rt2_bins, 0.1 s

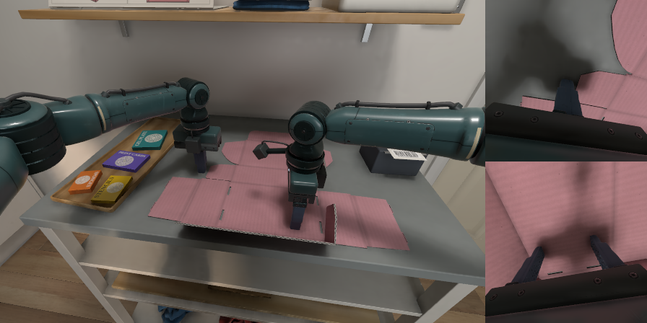R 478 -54 835, 0 -1 -100, 100 -1 0, 80. L 595 193 832, 0 0 -100, -2 -100 0, 0. Base. Head 8 36. Camera 114 12 1217, 80 11 -59, 14 -99 0

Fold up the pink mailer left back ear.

0 128 128 128 128 128 128 70 128 128 128 128 128 128 255 128 128 128 128 128
